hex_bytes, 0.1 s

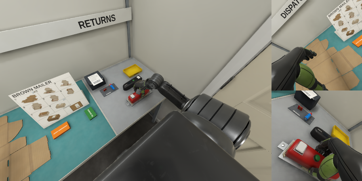R 25 554 413, -1 100 -2, -63 1 77, 42, tips 16 17 125, 23 75 125, 4 75 125, -12 75 122, -27 73 109. L -552 322 -93, 0 100 0, 62 0 -78, 96, tips 15 12 123, 21 -106 124, 4 -106 125, -13 -107 122, -28 -104 102. Base. Head -39 52. Camera 595, 0 78 62, 100 0 0

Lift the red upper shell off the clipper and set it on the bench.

7FF8017F9800800800B5E800800800800800800800800800800800800800800800800800800800800800000800800800800800800800800800800800800800800800800800800800800
